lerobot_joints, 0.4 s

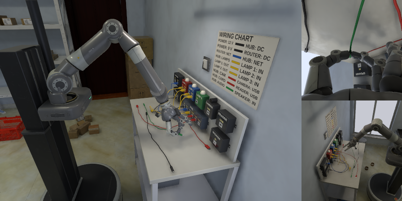R joints -22 47 -28 106 9 8 -57, 702 -84 61, 41 -28 -87, 63 78 4, 2, tips 0 -18 158, 30 105 171, 0 8 160, -30 103 173. Torso joints 779. Camera 507 -860 671, 4 89 -45, 100 -4 -1
{"j1.pos": -22.0, "j2.pos": 47.5, "j3.pos": -28.2, "j4.pos": 106.0, "j5.pos": 8.9, "j6.pos": 7.8, "j7.pos": -56.7, "grip.pos": 1, "thumb_x.pos": 0.0, "thumb_y.pos": -17.7, "thumb_z.pos": 158.3, "index_x.pos": 30.3, "index_y.pos": 104.8, "index_z.pos": 171.0, "middle_x.pos": 0.0, "middle_y.pos": 7.7, "middle_z.pos": 160.1, "ring_x.pos": -30.3, "ring_y.pos": 103.1, "ring_z.pos": 172.8, "t1.pos": 779.2}

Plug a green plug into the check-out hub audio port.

{"j1.pos": -21.0, "j2.pos": 46.4, "j3.pos": -27.0, "j4.pos": 106.8, "j5.pos": 8.5, "j6.pos": 6.2, "j7.pos": -57.4, "grip.pos": 0, "thumb_x.pos": 0.0, "thumb_y.pos": -9.8, "thumb_z.pos": 153.9, "index_x.pos": 30.3, "index_y.pos": 95.4, "index_z.pos": 175.7, "middle_x.pos": 0.0, "middle_y.pos": -3.7, "middle_z.pos": 153.3, "ring_x.pos": -30.3, "ring_y.pos": 95.7, "ring_z.pos": 175.7, "t1.pos": 779.3}
